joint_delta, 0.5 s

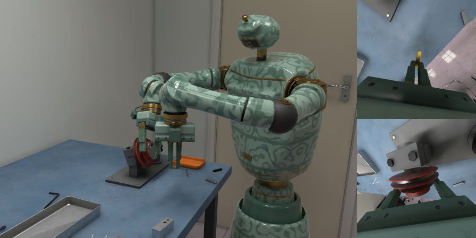R joints 101 13 -85 78 -117 80 -81, 610 48 106, 20 40 -90, -79 -47 -39, 82. L joints 100 34 -76 78 -143 127 60, 611 224 120, 1 3 -100, -89 46 0, 9. Torso joints 213. Camera 1066 1093 496, -46 -86 -24, -88 47 2

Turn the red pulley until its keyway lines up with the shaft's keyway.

R547405456312588636313496 L535504463502518500650492
